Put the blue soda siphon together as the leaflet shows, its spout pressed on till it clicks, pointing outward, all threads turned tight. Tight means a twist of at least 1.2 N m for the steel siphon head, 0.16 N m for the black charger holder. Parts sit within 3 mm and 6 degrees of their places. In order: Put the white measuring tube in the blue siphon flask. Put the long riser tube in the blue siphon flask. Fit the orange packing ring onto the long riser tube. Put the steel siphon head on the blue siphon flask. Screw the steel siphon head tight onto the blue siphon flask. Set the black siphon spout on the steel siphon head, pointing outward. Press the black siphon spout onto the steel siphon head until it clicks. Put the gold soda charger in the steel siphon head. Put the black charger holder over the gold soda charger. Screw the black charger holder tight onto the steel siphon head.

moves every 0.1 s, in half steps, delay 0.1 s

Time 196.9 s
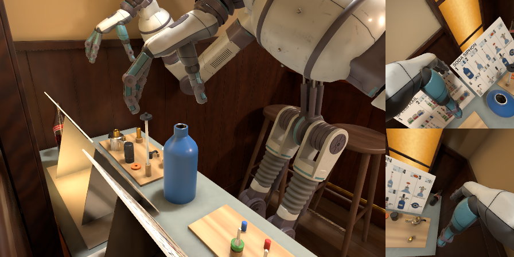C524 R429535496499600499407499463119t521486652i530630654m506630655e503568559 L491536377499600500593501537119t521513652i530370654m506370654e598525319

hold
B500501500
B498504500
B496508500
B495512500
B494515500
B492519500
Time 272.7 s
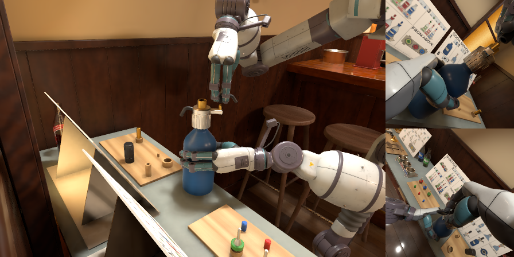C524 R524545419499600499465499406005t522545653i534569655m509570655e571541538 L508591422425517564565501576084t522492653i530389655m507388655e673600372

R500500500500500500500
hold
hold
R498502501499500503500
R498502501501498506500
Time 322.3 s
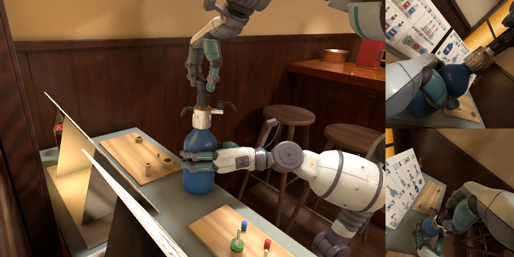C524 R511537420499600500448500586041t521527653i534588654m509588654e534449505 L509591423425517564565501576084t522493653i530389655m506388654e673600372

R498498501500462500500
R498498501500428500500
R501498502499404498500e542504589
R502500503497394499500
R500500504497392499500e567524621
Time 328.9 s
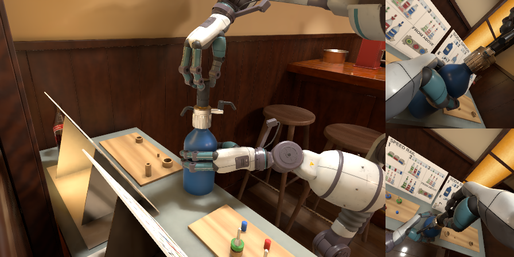C524 R511537420502600498414500449023t521534653i534576655m509579654e558467548 L509591423425517564565501576084t522493653i530390655m507388654e673600372

R499504498504590502500
R499504498503600501500e426476399
R499504498504606500500
R500502500506610499500e430482379
R502502499506604499500e444462382
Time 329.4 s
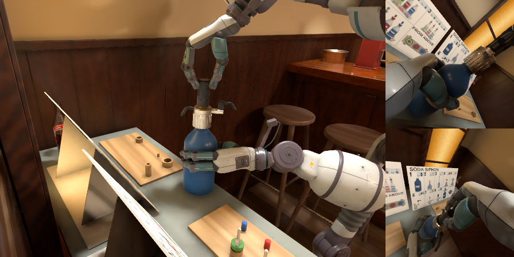C524 R511537420500600496406501535023t521534653i534576655m509579654e542463527 L509591423425517564565501576084t522493653i530390655m507388654e673600372

R502504499507592500500e462428390
R502502499506560499500e480438421
R502500499504524500500
hold
hold
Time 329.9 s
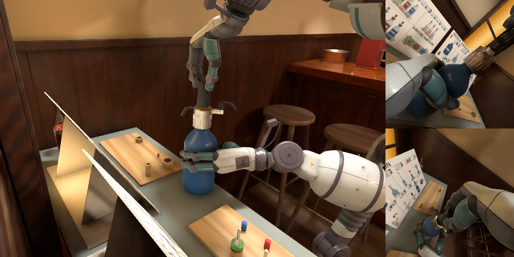C524 R511537420499600498448501585023t521534653i534576655m509579654e534452506 L509591422425517564565501576084t522493653i530390655m507389654e674600372

Rt501518495i498491497m500491497 Lt503464496m499511499
Rt501508498i499496499m500496499
R500502500t500499500i500501500m499500500
Rm500501500
hold
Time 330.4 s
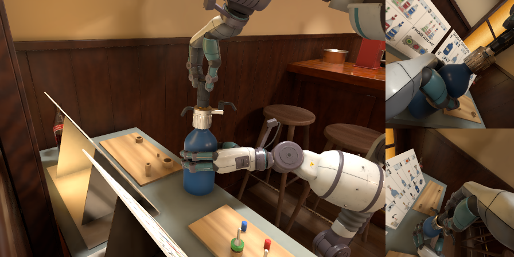C524 R511537420499600499448500585025t521533653i534577655m509580655e534452506 L509591422425517564565501576084t522493653i530390655m507389654e674600372

Rt500499500i500501500m500501500
Rt500498500i500502500m500502500
Rt500495500i500507500m500506500
Rt500494500i499511500m500506500
Rt500497500i499509500
Rt500501500i500503500
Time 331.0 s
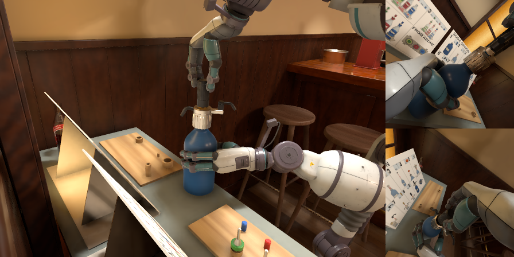C524 R511537420499600499448500585034t521529653i534583655m509584655e534452506 L509591422425517564565501576084t522493653i530390655m506389654e673600372

hold
hold
R500500500500478500500
R500498500499446498500e519494542
R499498503499420498500
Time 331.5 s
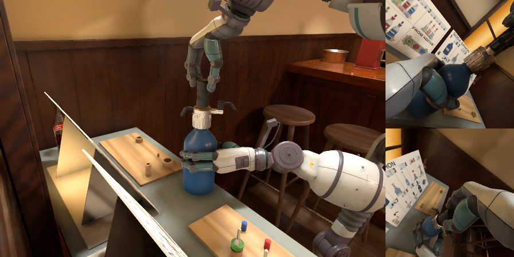C524 R511537420499600500438500578039t521529653i534588655m509587655e534452507 L509591422425517564565501576084t522493653i530390655m506389654e673600372

R499498503498404501500e546506591
R500500504498398501500
R499498503497396499500e568528618
R499502503497400499500
R498500501496406500500e567536597
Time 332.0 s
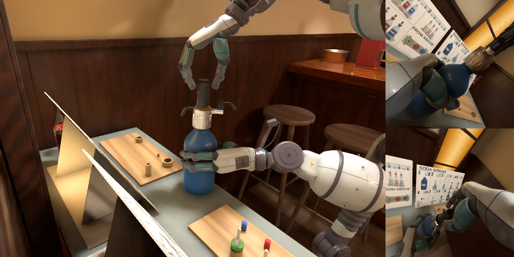C524 R511537420501600501400501509039t521529653i534588655m509587655e546455530 L509591422425517564565501576084t522493653i530390655m506389654e673600372

R498500501495412499500
R498498501495422499500
R497498502496430500500e537516541
R497500502497434499500
R498500501496438498500
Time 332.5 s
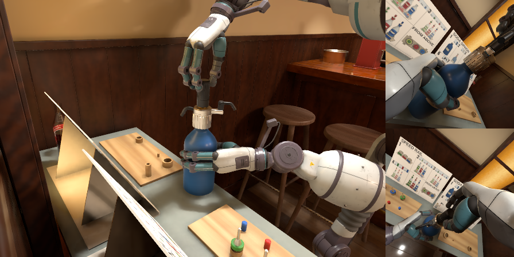C524 R511537421501600501424501435039t521529653i534588655m509587655e559461548 L509591422425517564565501576084t522493653i530390655m506389654e673600372

R498502501496440498500
R496500500497438499500
R496500500499438498500e488528495
R496500500498438497500e482538489
R498502501498438497500
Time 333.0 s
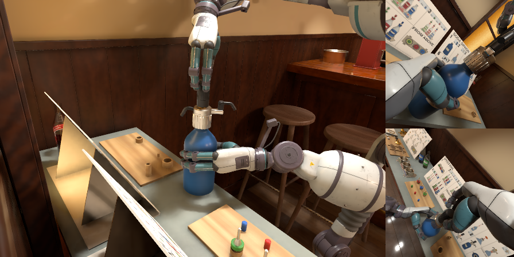C524 R511536421500600501472501404039t521529653i534588655m509587655e560465549 L509591422425517564565501576084t522493653i530390655m506389654e673600372

R497498499499432498500
R499502498501424497500
R496500498501416497500
R496502498501406497500e440502428
R499502498501402497500
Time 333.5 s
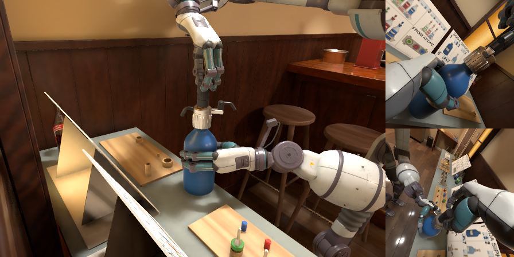C524 R511536421500600500547500412039t521529653i534588655m509587655e551470540 L509591422425517564565501576084t522493653i530390655m506389655e674600372

R498500497501408497500e443496417
R498498497502424499500
R499498498503458498500
R500500500503486498500
hold
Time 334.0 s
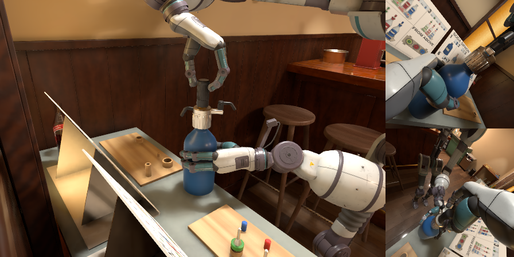C524 R511537420500600500590500457039t521529653i534588655m509587655e539470523 L509591422425517564565501576084t522493653i530390655m506389655e674600372

hold
Rt500503500i500497500m500497500
Rt500506500i500494500m500494500 Lt501464496
Ri500494500
Rt500505500i499493500m500494500
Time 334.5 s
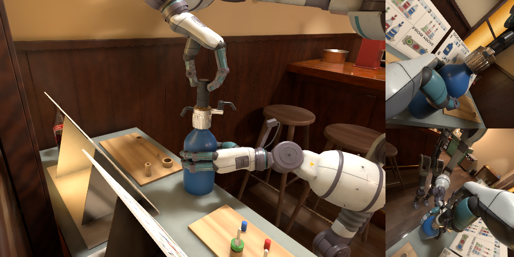C524 R511536420500600501590500457031t521532653i534584655m509583655e538470522 L509591422425517564565501576084t522493653i530390655m506389655e673600372

Rt500499500i499494500m500494500
Ri500493500m500499500
Rt501506499i500497499m500498499
R498502501t502516496i499495498m500495497
Rt502521495i498493497m500492497
Rt501516496i499493497m500494497
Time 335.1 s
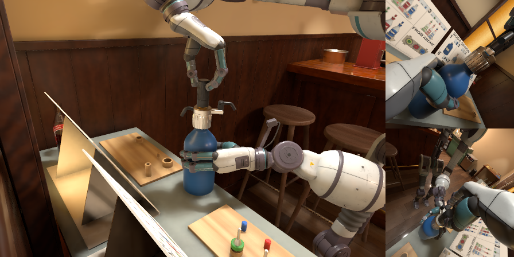C524 R511536420500600501590500457025t521534653i534579655m509580655e539470522 L509591422425517564565501576084t522493653i530390655m506389655e673600372

R500502500500508500500i499492497m500493497
R501504502500536500500i499492498
R500506504500566500500t502516496e537500560
R500506504498588501500t502517495m499492497
R500506504498596501500t503519495i498491497m499490497e561500583
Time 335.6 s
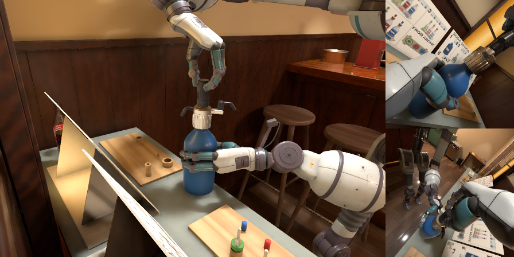C524 R511537420501600502576501435024t520535653i534578655m509580654e542470529 L509591422425517564565501576084t522493653i530390655m506389655e673600372

R499506503498594501500t503521494i498490497
R499506503498588501500i498489497m500489496
R501506502498578501500e546496552
R499506503499570503500
R499506503499564503500
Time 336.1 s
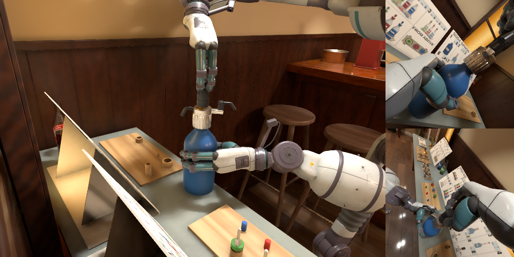C524 R511537421502600501503501400023t520536653i534579655m509580654e556469546 L509591422425517564565501576084t522493653i530390655m506389655e673600372

R499506503499562503500e525494523
R499506503499562503500
R499506503501564502500
R501506502500564500500
R500506500501566502500
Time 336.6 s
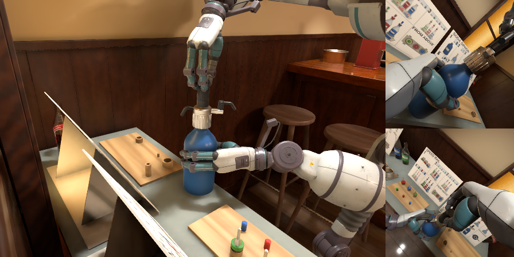C524 R511537421501600500446501416023t521536653i534579655m509580654e561468551 L509591423425517564565501576084t522493653i530390655m506389655e673600372

R498506501501570502500
R498506501501574502500
R498506501503580501500e454482448
R498506501503588501500
R500506500504596502500e429472409
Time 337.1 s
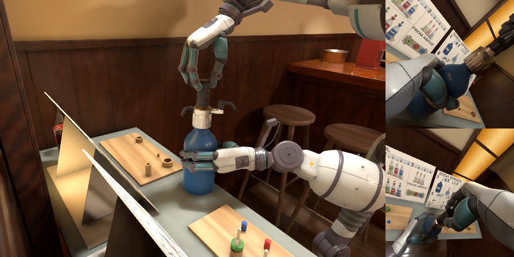C524 R511537421501600498405501469023t521536653i534579655m509580654e555466544 L509591423425517564565501576084t522493653i530390655m506389655e673600372

R500506500504600500500
R499506498504604500500e427480385
R497506499506604499500e435482383
R500506500506594499500e452458389
R500506500506582499500e470430400
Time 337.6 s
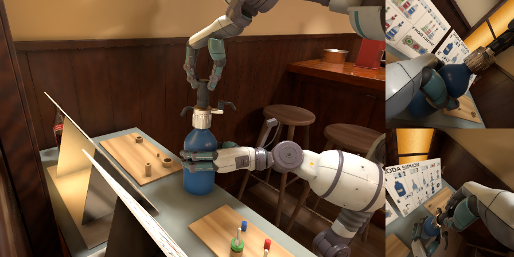C524 R511537421500600497419502558023t521535653i534578655m509579654e538461519 L509591423425517564565501576084t522493653i530390655m506389655e673600372

R498506501506554499500e484440428
hold
R499504503502504499500
hold
hold
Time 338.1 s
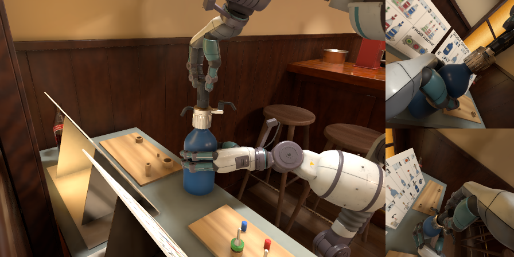C524 R511537420499600499449501586023t521535653i534578655m509579654e534450505 L509591423425517564565501576084t522493653i530390655m506389655e673600372

Rt503518495i498491497m500492497
Rt501508498i499496499m500496499
R499506503t500499500i500501500m499500500
Rm500501500
Ri500501500
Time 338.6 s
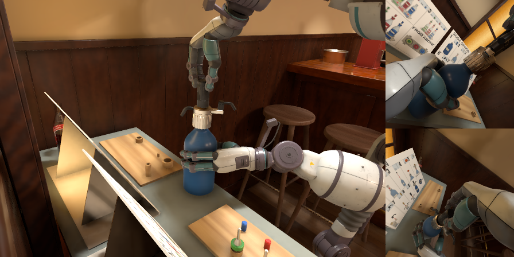C524 R511537421499600499449500586026t521533653i534579655m508580654e534450505 L509591423425517564565501576084t522493653i530390655m506389655e673600372

Rt500500499i500501500m500501500
Rt500499500i500502500m500503500
Rt500495500i500508500m500506500
Rt500494500i500509500m500506500
Ri500505500
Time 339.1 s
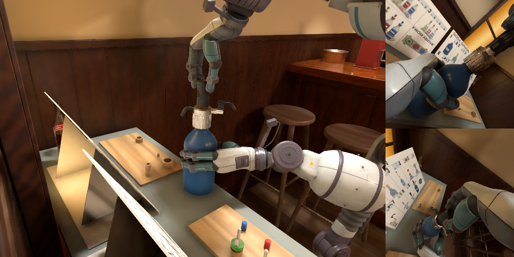C524 R511538421499600499449500586035t521530653i534585655m509585654e534450505 L509591423425517564565501576084t522493653i530390655m506389655e673600372

R500500500500498500500t500499500
R500500500500470500500t500502500
R498500501500436500500e523496552
R499500503500410500500
R501498502499394498500e552510606
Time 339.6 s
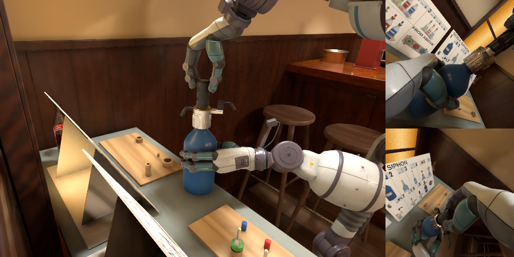C524 R511538421500600500430500571039t521528653i534588655m509587654e536450510 L509591422425517564565501576084t522493653i530390655m506389655e673600372

R501500502497392499500
R498500501496396500500e569532617
R499502503497402499500
R498498501496410500500
R498500501496416500500e556534574
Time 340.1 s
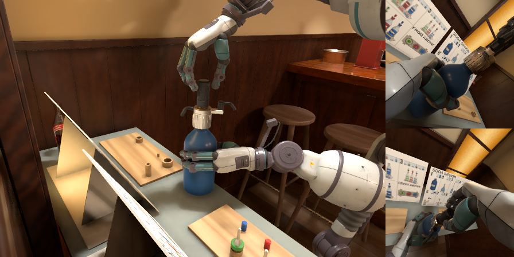C524 R511538421501600501401501483039t521529653i534588655m509587654e551455537 L509591422425517564565501576084t522493653i530390655m506389655e673600372

R497500502496424500500
R497500502495432499500e534516538
R496500500496436498500
R497500499497438499500
R497498499497440499500
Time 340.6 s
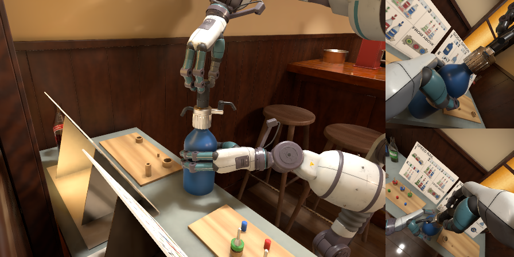C524 R511538421500600501436501423039t521529653i534588655m509587654e561461549 L509591422425517564565501576084t522493653i530390655m506389655e673600372

R497500499498442497500e495526499
R497498499498442497500e488542495
R496502500499440498500e482542489
R497506499499434498500
R497500499499430498500
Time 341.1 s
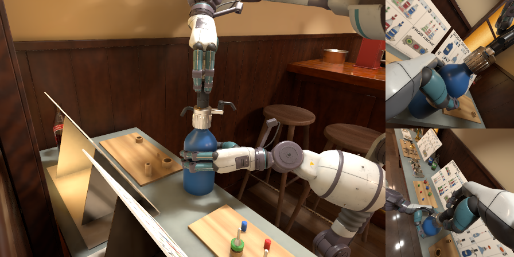C524 R511537421500600501492501400039t521529653i534588655m509587654e559468548 L509591422425517564565501576084t522493653i530390655m506389655e673600372

R497500499499428498500
R498500497501416497500
R499500498501404497500e437502423
R496502498501402497500
R496500498501410497500e443498417
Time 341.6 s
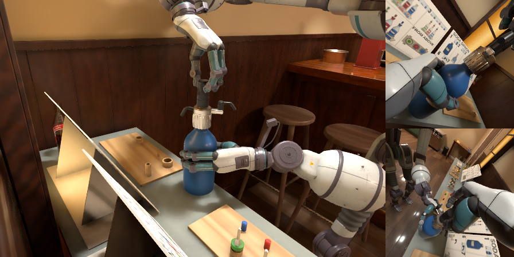C524 R511537421499600500565500424039t521529653i534588655m509587654e548471536 L509591422425517564565501576084t522493653i530390655m506389655e673600372

R498500497502438496500
R499498498503474498500
hold
hold
Ri500499500
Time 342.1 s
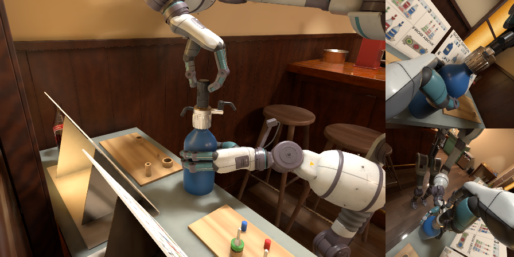C524 R511537421500600500588500453039t521529653i534588655m509587654e540471524 L509591422425517564565501576084t522493653i530390655m506389655e673600372

Rt500503500i500495500m500496500
Rt500504500i500494500
Ri500494500m500496500
Rt500503500i500494500m500495500
Rt500503500i500494500
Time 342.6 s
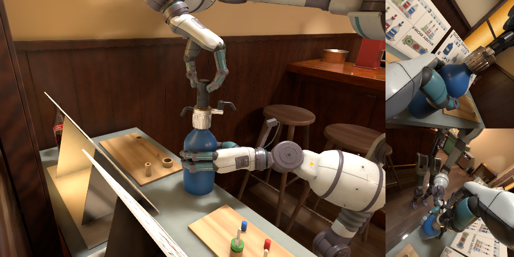C524 R511537421500600501588500453030t521532653i534581655m509583654e539471524 L509591422425517564565501576084t522493653i530390655m506389655e673600372

Rt500503500i499494500m500501500
Rt500503499i499497499m500498499
Rt501511498i499494498m500494498
Rt501513497i499493497m500493498
Rt501512497i499494498m500495498
R499502498501524502500t501513497i499493498m500494498
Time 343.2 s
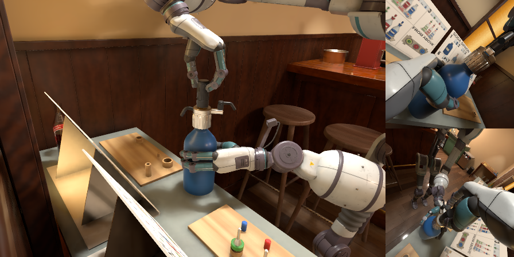C524 R511537421501600501588500453025t521534653i534578655m509581654e539471524 L509591422425517564565501576084t522493653i530390655m506389655e673600372

R499502498501560502500e533498553
R501502502499586503500t501514497m500493498
R500502504498598501500t502516495i498492497m500492497e561498583
R499502503498596501500t502519495i498491497m499491497
R498502501497586502500
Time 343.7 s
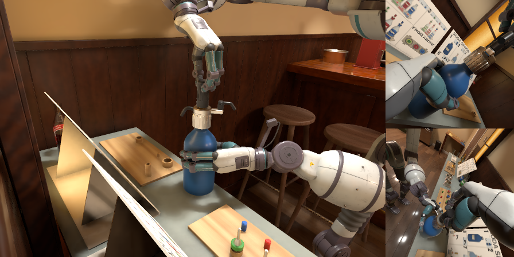C524 R511537421500600502548502412024t521535653i534577654m509581654e549471537 L509591422425517564565501576084t522493653i530390655m506389655e673600372

R500502500497578502500e548492551
R498502501498572501500
R498502501499568503500
R498502501499566503500
R498502501499564503500
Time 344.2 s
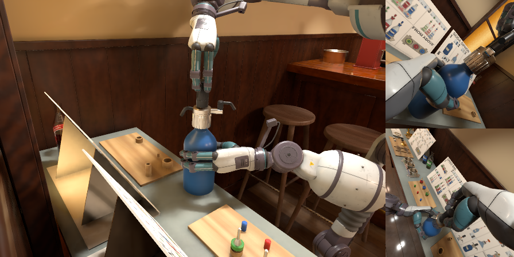C524 R511537421501600501471501404024t521535653i534577654m508581654e559469549 L509591423425517564565501576084t522493653i530390655m506389655e673600372

R499502503499564503500
R499502503501566502500
R498502501501568502500
R498502501501570502500
R498502501501576502500
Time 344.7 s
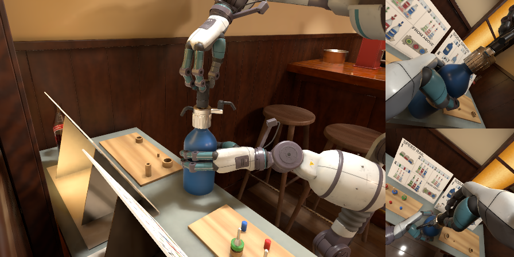C524 R511538421501600499425501434024t521535653i534577654m508581654e560469549 L509591423425517564565501576084t522493653i530390655m506389655e673600372

R498502501503580501500e451482447
R498502501503586501500
R498502501504594502500e431474408
R497502499505602501500
R499504498504608500500e427480381
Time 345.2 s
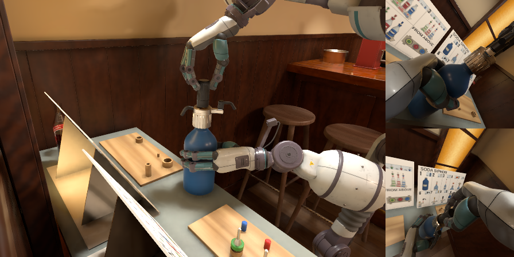C524 R511538421501600497400501506024t521535653i534577654m508581654e547465535 L509591423425517564565501576084t522493653i530390655m506389655e673600372

R502504499504608500500e438474384
R500502500506598499500e456440387
R500502500506576499500e474426407
R501502502506540499500
R502500503503512498500
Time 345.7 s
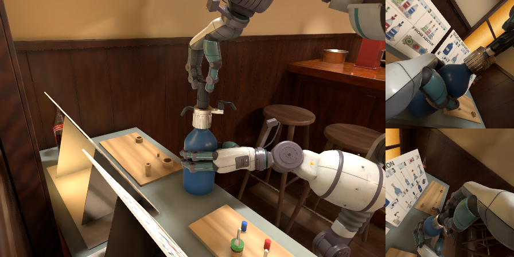C524 R511538420499600498447501585023t519536652i534577654m508581654e534453508 L509591423425517564565501576084t522494653i530390655m506389655e674600372

hold
Rt506518495
R500502500t503511498i499495499m500494498
Rt500502500i500499500m500499500
Rt500499500i500501500m500501500
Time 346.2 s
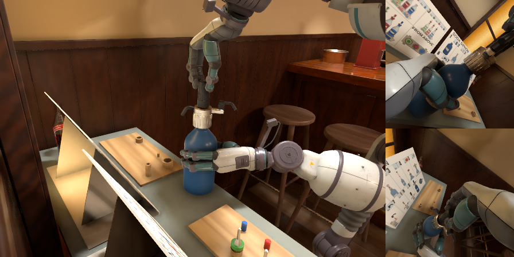C524 R511538420499600499448501586024t519535653i535577654m509581654e534452506 L509591423425517564565501576084t521494653i530390655m506389655e673600372

hold
Rt500500499i500501500m500501500
Rt499500500i500501500m500502500
Rt499497500i500504500m500504500
Rt500495500i499509500m500505500
Rt502494500i499510499
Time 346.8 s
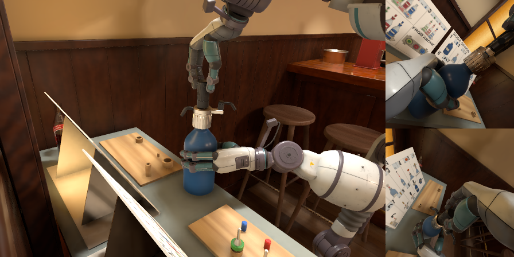C524 R511538420500600499448500586030t519532653i535580655m509584654e534452506 L509591422425517564565501576084t522494653i530390655m506389655e673600372

Rt502498500i499505500
hold
hold
R500500500500486500500i500499500
R499500503500456500500e515494535
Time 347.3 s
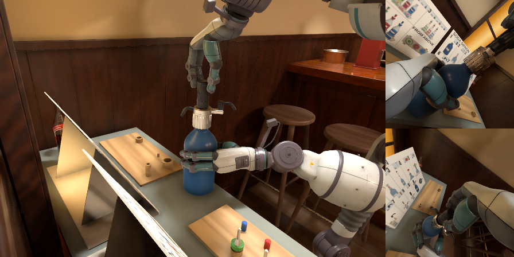C524 R511538421500600499448500586040t521528653i534588655m509588655e534452506 L509591422425517564565501576084t522494653i530390655m506389655e673600372

R500498504499426498500
R500498504499406498500e543504591
R499500503498396501500
R498500501498394501500e565524617
R499502503497398499500
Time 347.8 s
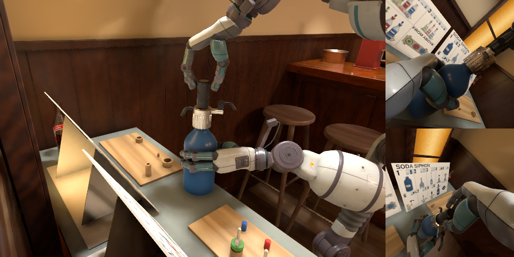C524 R511538421501600500405500532039t521528653i534588655m509588655e542453523 L509591422425517564565501576084t522493653i530390655m506389655e673600372

R498498501495404499500e570534598
R498502501495410499500
R497500502496420500500
R497502502497428499500e539520547
R497500499496432498500
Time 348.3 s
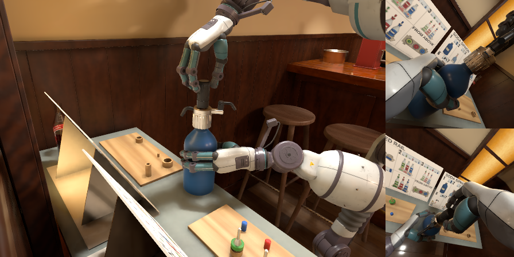C524 R511538421501600502415501448039t521528653i534588655m509588655e558461546 L509591422425517564565501576084t522493653i530390655m506389655e673600372

R497500499496436498500
R496498500496438498500e508506509
R496500500496440498500
R495500499497440499500e492530498
R496498498497438499500e484550493
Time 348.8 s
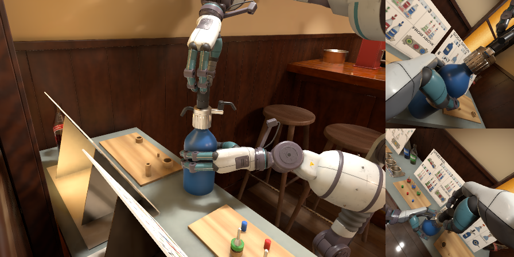C524 R511538421500600501454501411039t521528653i534588655m509588655e561463549 L509591422425517564565501576084t522493653i530390655m506389655e673601372

R497500499498434497500e477544483
R497504499500432496500
R496500498499426498500
R499502498501418497500
R499502498501410497500e442504432
